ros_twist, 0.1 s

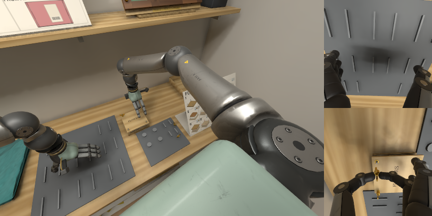R 664 -204 92, -1 0 -100, -100 4 1, 6, tips 0 -15 129, 23 82 143, 0 9 130, -23 83 143. L 491 185 105, 0 1 -100, 12 99 1, 126, tips 0 92 134, 23 -90 136, 0 -90 136, -23 -90 137. Base. Head -34 49. Camera 123 -42 695, 54 -37 -75, -56 -83 0

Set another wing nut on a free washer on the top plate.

right_twist: {linear: {x: -0.002, y: -0.003, z: 0.000}, angular: {x: 0.00, y: 0.00, z: 0.00}}
right_gripper: {position: 0.000}
right_thumb: {thumb_x: 0.000, thumb_y: 0.000, thumb_z: 0.000}
right_index: {index_x: 0.000, index_y: 0.000, index_z: 0.000}
right_middle: {middle_x: 0.000, middle_y: 0.000, middle_z: 0.000}
right_ring: {ring_x: 0.000, ring_y: 0.000, ring_z: 0.000}
left_twist: {linear: {x: -0.003, y: -0.004, z: 0.003}, angular: {x: 0.00, y: 0.00, z: 0.00}}
left_gripper: {position: 0.126}
left_thumb: {thumb_x: 0.000, thumb_y: 0.000, thumb_z: 0.000}
left_index: {index_x: 0.000, index_y: 0.000, index_z: 0.000}
left_middle: {middle_x: 0.000, middle_y: 0.000, middle_z: 0.000}
left_ring: {ring_x: 0.000, ring_y: 0.000, ring_z: 0.000}
cmd_vel: {linear: {x: 0.000, y: 0.000}, angular: {z: 0.00}}
head: {pan: 0.00, tilt: 0.00}
